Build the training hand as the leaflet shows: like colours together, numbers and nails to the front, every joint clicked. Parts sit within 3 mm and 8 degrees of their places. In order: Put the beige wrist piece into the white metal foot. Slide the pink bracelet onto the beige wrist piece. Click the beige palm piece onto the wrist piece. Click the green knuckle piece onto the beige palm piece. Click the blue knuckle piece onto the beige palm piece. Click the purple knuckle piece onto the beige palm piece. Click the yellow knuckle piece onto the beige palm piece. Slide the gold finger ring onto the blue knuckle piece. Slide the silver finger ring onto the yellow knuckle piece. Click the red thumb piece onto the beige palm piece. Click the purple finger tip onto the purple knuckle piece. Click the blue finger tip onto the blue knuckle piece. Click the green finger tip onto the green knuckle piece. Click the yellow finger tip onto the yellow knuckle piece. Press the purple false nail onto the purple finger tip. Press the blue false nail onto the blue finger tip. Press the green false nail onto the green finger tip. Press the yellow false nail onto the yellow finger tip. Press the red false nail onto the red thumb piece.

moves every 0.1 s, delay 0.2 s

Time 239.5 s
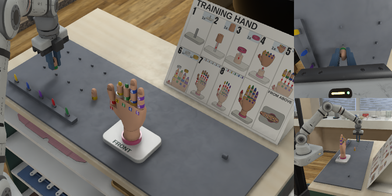C543 R425741550501600501566499576017e416642469

R521460473
R527468467
R530474464
R532477463499499500500
R532479462
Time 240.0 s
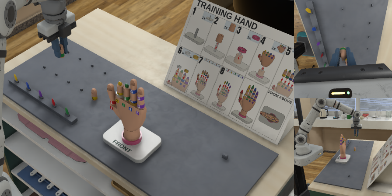C543 R436721538500600501566499575017e418631454

R532480462
R532479462
R532479462
R532479462
R531479462
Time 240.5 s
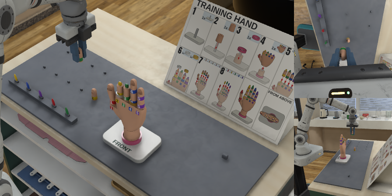C543 R453710517500600500565500576017e422621437

R532479462
R532479462
R532479462
R532480462
R532484462
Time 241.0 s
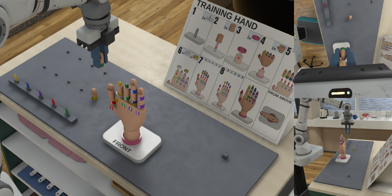C543 R470699497500600500565500576017e423616422

R530488464
R524494472500499499500
R517498481
R508499490500500500500
hold
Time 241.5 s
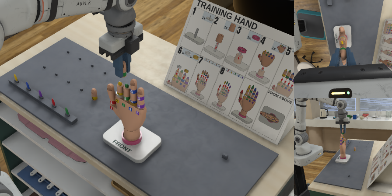C543 R486693478501600500564499577017e423614413

R500500500
hold
hold
hold
R500507500
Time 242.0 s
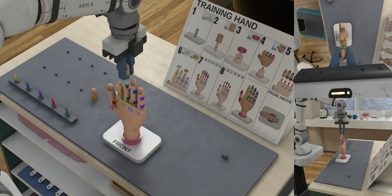C543 R486693477500600500565499576017e423614412

R500514500
R500515500
R500512500
R500510500
R500510500
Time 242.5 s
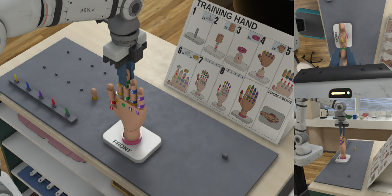C543 R486698477500600500565500576017e424615413

R500511500
R500513500
R500512500
hold
hold
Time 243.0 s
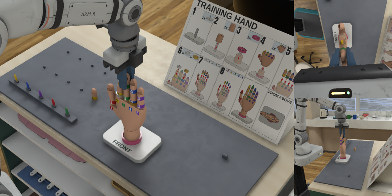C543 R486701477501600501565499576017e424615414

R500503500
R500499500500500500500
R500498500
hold
hold
R500500500500500500513
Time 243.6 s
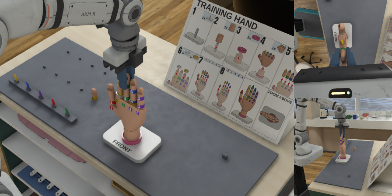C543 R486701477501600501565499576017e424615414

R500501500
hold
hold
hold
hold
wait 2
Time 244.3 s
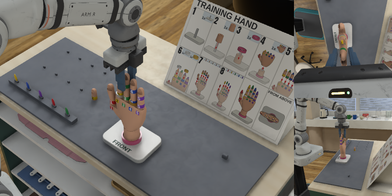C543 R486701477501600501564499576030e424615414

R500491500
R499481500
R498477502
R496480507
R491494515
R486510523
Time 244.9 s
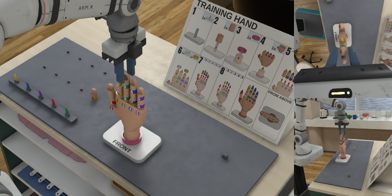C543 R486694478501600501565499576030e423614413

R481523530
R479530534500500500503
R478533535
R477533535500501500500
R477533536
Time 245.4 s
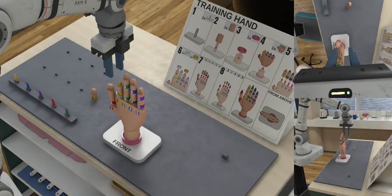C543 R476704494501600500565499576031e425617422

R477533536
R478532536
R478532535
R480534531500500501500
R484535526
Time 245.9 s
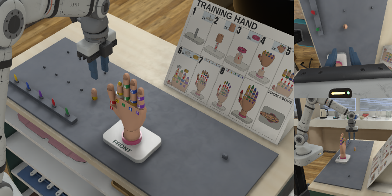C543 R464722514501600500565499576033e427623438

R490530516
R495523507
R499512501
hold
hold
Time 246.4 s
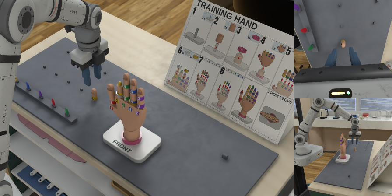C543 R459736521500600500565500576033e429629449

hold
R500500500
R500502500
R500510500
R500520500
R500528500
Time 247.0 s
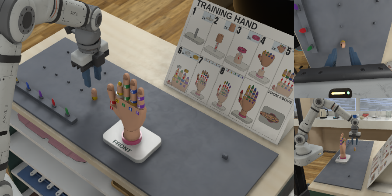C543 R459736521500600500565500576033e429629449

R500530500
R500525499
R500517499
R500508500
hold
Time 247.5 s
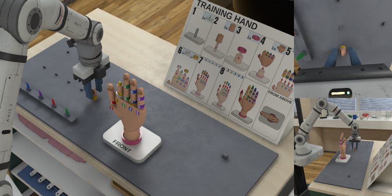C543 R459749521500600500565500576033e431633454

hold
R500499500500500500467
hold
hold
hold
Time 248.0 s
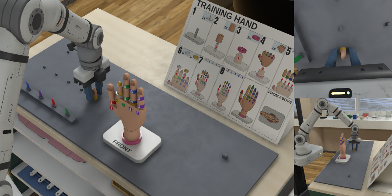C543 R459751521500600500565500576028e432634455

hold
hold
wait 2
R500490500
R500479500
R500466498
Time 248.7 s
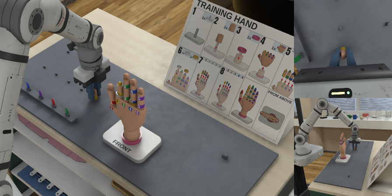C543 R459750521500600500565500576017e431634455

R502458496
R506452490
R509449484
R513451477
R516455471
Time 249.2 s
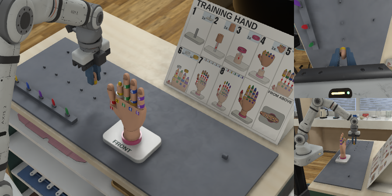C543 R461730518500600500565500576017e429627446

R519458467
R520460465
R521461464
R521463464500499500500
R522468462
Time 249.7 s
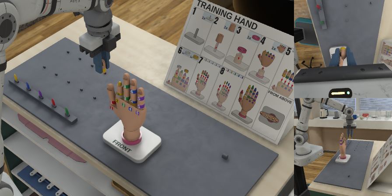C543 R471705500500600500565500576017e425617425

R522476461
R519486467
R514494477
R507499488
hold
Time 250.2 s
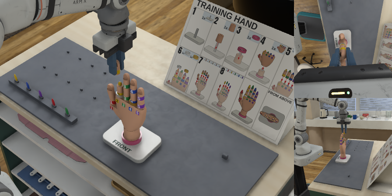C543 R481694482500600501565499576017e422614414

R500500500
hold
R500501501
R500507500
R500514500
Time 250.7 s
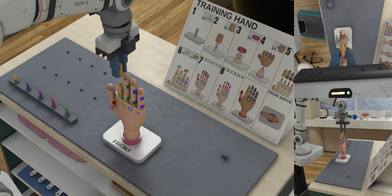C543 R482694481500600500565500576017e422614413

R500515500
R500512500
R500510500
R500510500
R500511500500499500500
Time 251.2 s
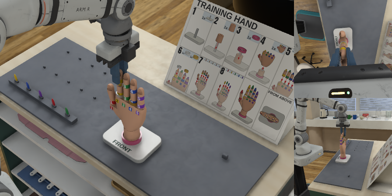C543 R482700481500600500565500576017e423615414

R500513500
R500512500499500500500
hold
hold
R500503500
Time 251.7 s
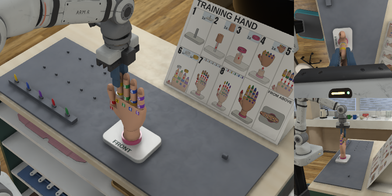C543 R482702481501600501564499577017e424615415

R500499500500500500500
R500498500
hold
hold
R500500500500500500513
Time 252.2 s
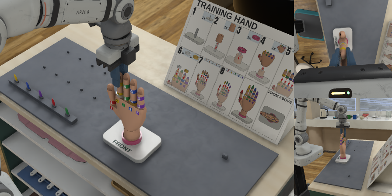C543 R482702481501600500564499577017e423615415

R500501500
hold
hold
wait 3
R500490500
R499481500
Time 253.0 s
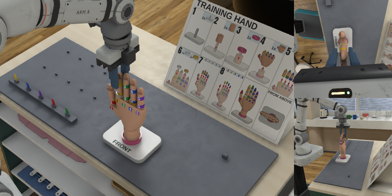C543 R482702481501600500564499577030e423615415

R494478503
R488483507
R479498513
R470514517
R464524521
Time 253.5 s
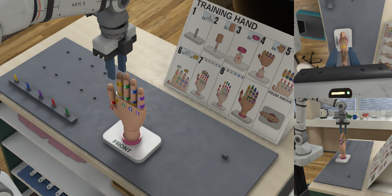C543 R478694483501600501564499577030e421614413

R461526522500501500495
R460527523
R460527523500500501491
R460528523500500501500
R460528524500500501496
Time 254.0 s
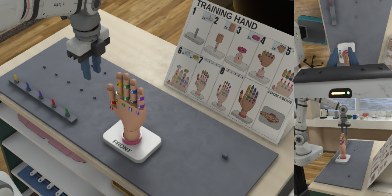C543 R459707495502600500565499576021e419615419

R460528523
R460527523
R460527523501501500500
R460527523
R461527523
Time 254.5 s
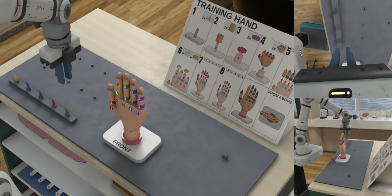C543 R437722507501600500565500576017e416618431

R464525522
R472519517
R481513511
R491507505
R497502502500500501500
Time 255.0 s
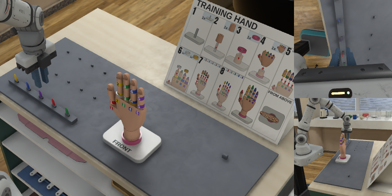C543 R419735518501600500565499576017e412623443

hold
hold
R500506500
R500513500
R500517500
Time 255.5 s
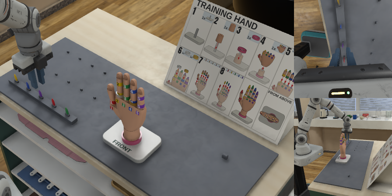C543 R417736519500600500565500576017e411624444

R500516500
R500514499
R500510500
R500505500
hold
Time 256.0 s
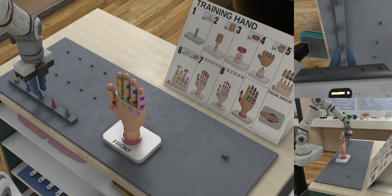C543 R417744519500600500565500576017e412626449

hold
R500500500500500500483
hold
hold
hold
hold
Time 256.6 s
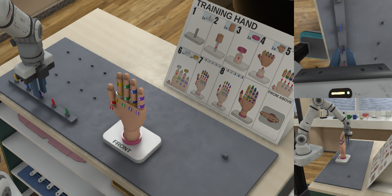C543 R417745519500600500565500576007e412627449

hold
hold
hold
R500490500
R501478500
R502465499
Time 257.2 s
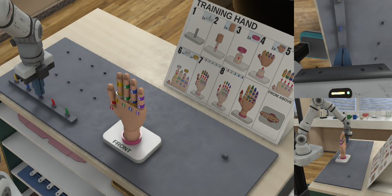C543 R417745519500600500565500576002e412627449

R505458496
R513454492
R521453487
R529458480
R535464476
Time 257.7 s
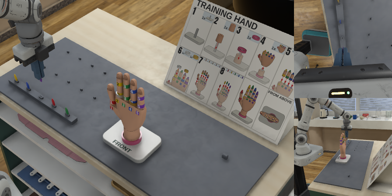C543 R421724517500600500565499576002e412621438

R540469474
R542472473499500500500
R542473473
R542473473
R542473473
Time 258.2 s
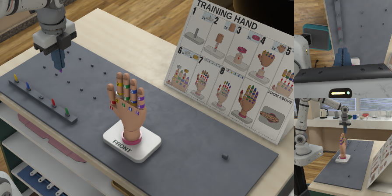C543 R441706503500600500565500576002e415615422

R542473473
R542473473
R542473473499500500500
R543475472
R545478472
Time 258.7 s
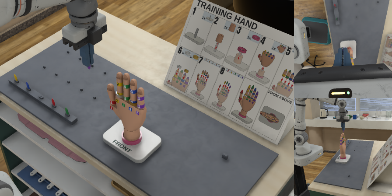C543 R463691489500600500565500576002e416613412

R546483471
R546490470
R542499473
R535507478
R521515487499499500500
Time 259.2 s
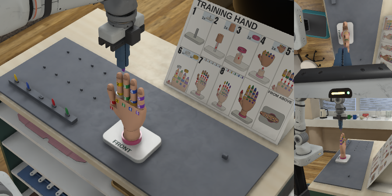C543 R489682472499600499565501576002e422614410

R509519495
R502514499
hold
hold
hold
